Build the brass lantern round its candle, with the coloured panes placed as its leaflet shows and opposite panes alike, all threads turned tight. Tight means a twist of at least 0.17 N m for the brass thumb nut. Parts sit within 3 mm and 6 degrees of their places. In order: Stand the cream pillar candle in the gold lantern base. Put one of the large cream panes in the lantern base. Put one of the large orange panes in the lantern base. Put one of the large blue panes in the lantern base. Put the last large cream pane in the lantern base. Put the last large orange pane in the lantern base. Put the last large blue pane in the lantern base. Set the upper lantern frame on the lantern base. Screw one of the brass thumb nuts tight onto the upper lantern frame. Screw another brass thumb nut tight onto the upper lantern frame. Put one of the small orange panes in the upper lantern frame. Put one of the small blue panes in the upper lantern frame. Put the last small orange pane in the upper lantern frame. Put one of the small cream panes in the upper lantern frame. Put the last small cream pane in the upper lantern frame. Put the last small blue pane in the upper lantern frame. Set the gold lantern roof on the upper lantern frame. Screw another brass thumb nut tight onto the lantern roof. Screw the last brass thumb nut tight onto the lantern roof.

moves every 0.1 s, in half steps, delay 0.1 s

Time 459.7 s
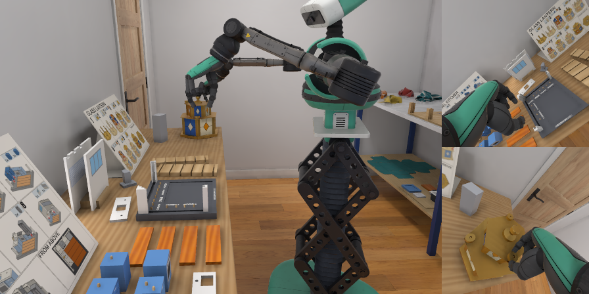C517 R486584724500600500413500550007t512531624i516563625m506544564r490541557l478541552e594535714 L491547501500600500600500494019t515477624i515430625m507456574r490460566l479461559e586530464

R500500500500534500500t508530488m500501499r500501499l500501499
R500498500501532498500
R500498500501526498500
Rt509530487r499502499
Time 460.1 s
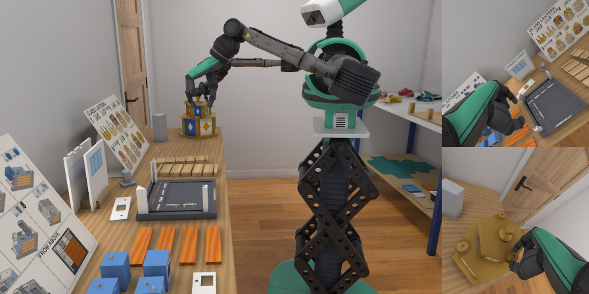C517 R486584724500600500428500569007t512531624i516562625m506545563r490542556l478542551e591535712 L491547501500600500600500494019t515477624i515430625m507456574r490460566l479461559e586530464

hold
hold
R501500498500508500500
R501500498500522500500
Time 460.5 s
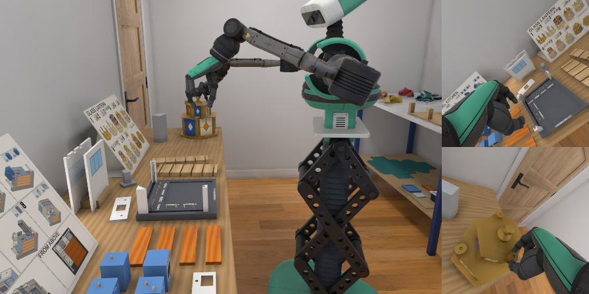C517 R486584724500600500431500572007t512531624i516562625m506545563r490543556l478542551e590536712 L491547501500600500600500494019t515477624i515430625m507456574r490460566l479461559e586530464

R500500500500530500500t510530487
R498500499500532500500
R498500499500534500500
R498500499498534499500
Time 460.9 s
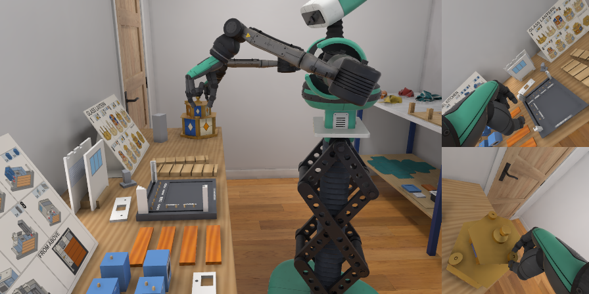C517 R486584724500600500448499585007t513531624i516563625m506545563r490543556l478542551e586536710 L491547501500600500600500494019t515477624i515430625m507456574r490460566l479461559e586530464

R500500497498526499500
hold
R501500498500504500500
Rt511530487i504472487
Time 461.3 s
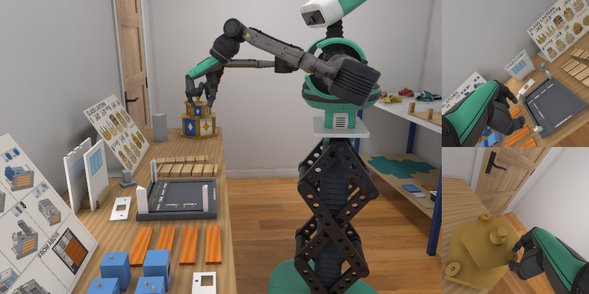C517 R486584724500600500461500592007t513531624i516563625m506545563r490543556l478542551e582536708 L491547501500600500600500494019t515477624i515430625m507456574r490460566l479461559e586530464

hold
R498500499500506500500e492492497
R498500499500518500500
R498500499500526500500
R498500499500528500500t512530487
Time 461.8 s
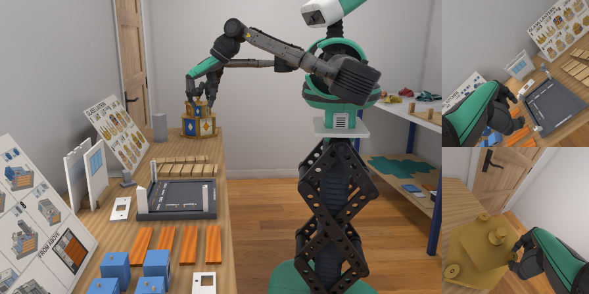C517 R486584724499600500467500594007t513531624i517563625m506545563r490543556l478542551e581535707 L491546501499600500600501494019t515477624i515430625m507456574r490460566l479461559e586530464

R498500499500522500500
R498500499501512498500
hold
hold
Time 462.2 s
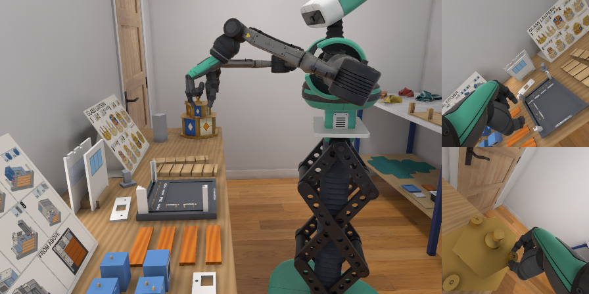C517 R486584724500600501481499598007t513531624i518563625m506545563r490543556l478542551e577536705 L491547501500600500600500494019t515477624i515430625m507456574r490460566l479461559e586530464

Rt514530487
hold
hold
hold
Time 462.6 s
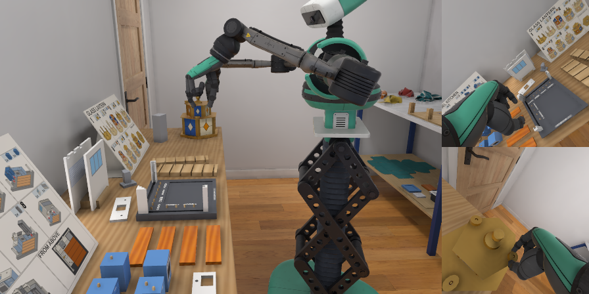C517 R486584724500600501481499598007t514531624i518563625m506545563r490543556l478542551e577536705 L491547501499600500600500494019t515477624i515430625m507456574r490460566l479461559e586530464

hold
Rt510525491i502476490
Rt504510497i500491497
Rt500499500i501500500
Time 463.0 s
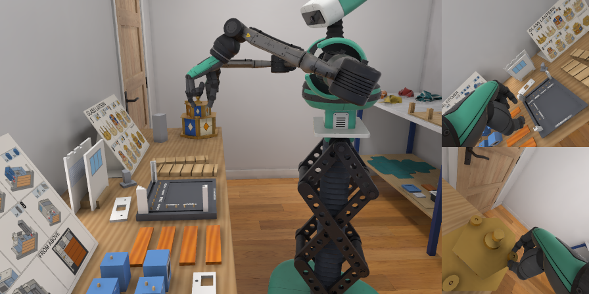C517 R486584724500600501481499598008t515531624i516563625m506545563r490543556l478542551e577536705 L491547501500600500600500494019t515477624i515430625m507456574r490460566l479461559e586530464

Rt500499500i501501500
Rt501498500i501501500
Rt501498500i501502500
Rt501494500i501505500m500500501r500499501l500500501
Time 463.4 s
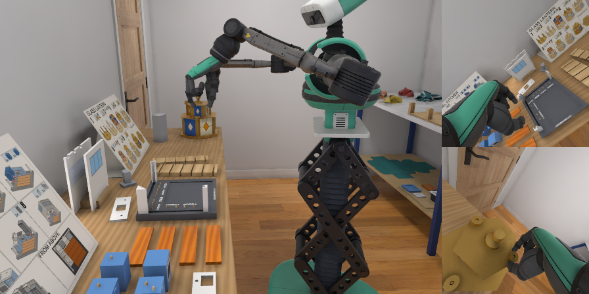C517 R486584724500600501481499598012t514529624i517565625m506545563r490543556l478542551e577536705 L491547501500600500600500494019t515477624i515430625m507456574r490460566l479461559e586530464

Ri499506500m500499505r500498504l500498504
Ri498504500m500500506l501497504
Ri498501500m500500506r500498506l501499503
Rm500500506r500500504l501498503
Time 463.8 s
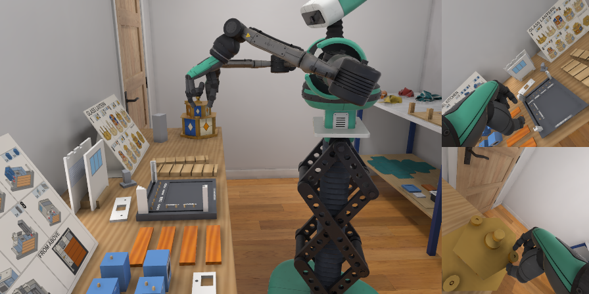C517 R486584724500600501482499598019t515523624i516571625m506544568r490541559l478540554e577536705 L491547501500600500600500494019t515477624i515430625m507456574r490460566l479461559e586530464

Ri499499500m500499505r500500504l501499503
Rm500500502r500501503l501499503
Rm500500502r500500502
Rr500500502l500500502
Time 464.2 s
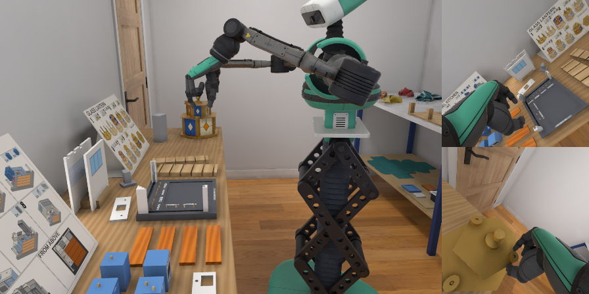C517 R486584724500600501482499598019t515523624i515570625m506544573r490541564l479539558e577536705 L491547501500600500600500494019t515477624i515430625m507456574r490460566l479461559e586530464

R502496501t500497500i500503500
R502482501t500492500i500509500r500499501
R500466500t500487500i500514500
R502448497i500511500
R506436495
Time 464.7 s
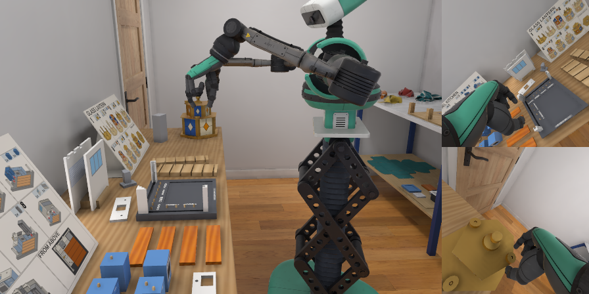C517 R486580724500600501482499598030t515516624i515578625m506544574r490540566l478538559e577535705 L491547501500600500600500494019t515477624i515430625m507456574r490460566l479461559e586530464

R529426484
R556420469
R577422457e552474531
R587430450498500499500e557474530
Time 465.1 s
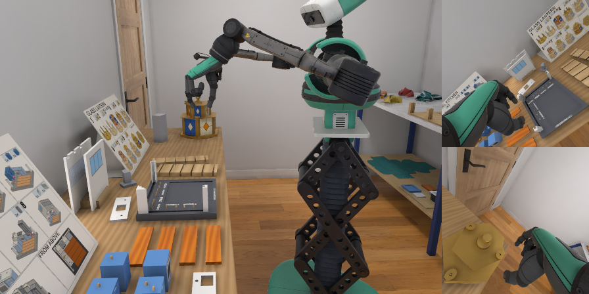C517 R492565720500600501482499598039t515510624i515584625m506544574r490540566l478538559e581530708 L490547501500600500600500494019t515477624i515430625m507456574r490460566l479461559e586530464

R588438449
R581444451
R563456462e535486514
R545470474e525474506 Le498498499
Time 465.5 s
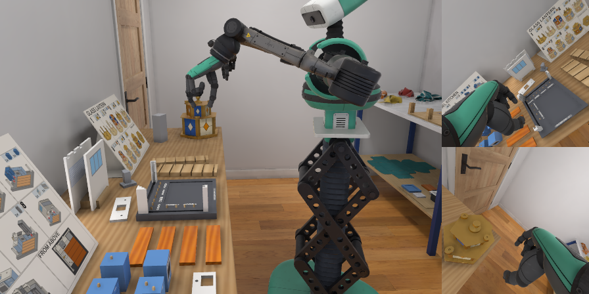C517 R510551710499600501482499598040t515509624i515584625m506544574r490540566l478538559e593526713 L491547501500600500600500494019t515477624i515430625m507456574r490460566l479461559e586530464

R524484485e515480504
Re503490500
hold
hold
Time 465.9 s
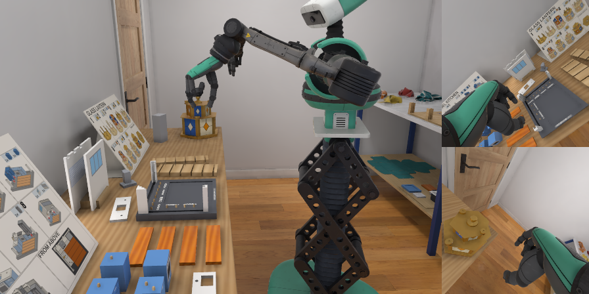C517 R516547706500600501482499598040t515509624i515584625m506544574r490540566l478538559e596522714 L491547501500600500600500494019t515477624i515430625m507456574r490460566l479461559e586530464

hold
hold
hold
hold
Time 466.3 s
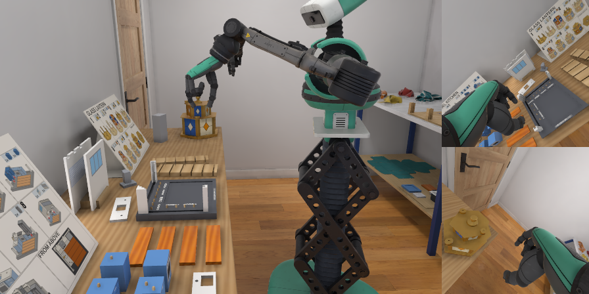C517 R516547706500600500482500598040t515509624i515584625m506544574r490540566l478538559e596522714 L491547501500600500600500494019t515477624i515430625m507456574r490460566l479461559e586530464

hold
hold
hold
hold
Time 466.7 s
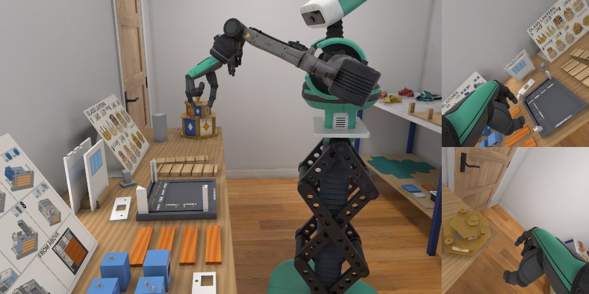C517 R516547706500600500482500598040t515509624i515584625m506544574r490540566l478538559e596522714 L491547501500600500600500494019t515477624i515430625m507456574r490460566l479461559e586530464

hold
hold
hold
hold
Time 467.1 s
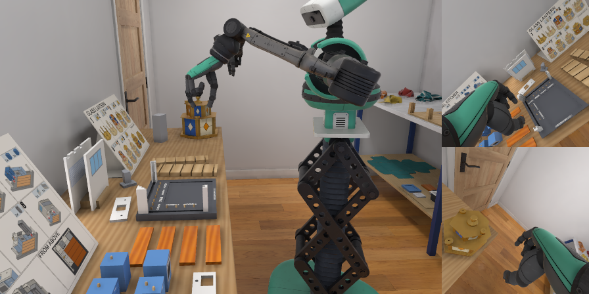C517 R516547706500600500482500598040t515509624i515584625m506544574r490540566l478538559e596522714 L491547501500600500600500494019t515477624i515430625m507456574r490460566l479461559e586530464

done
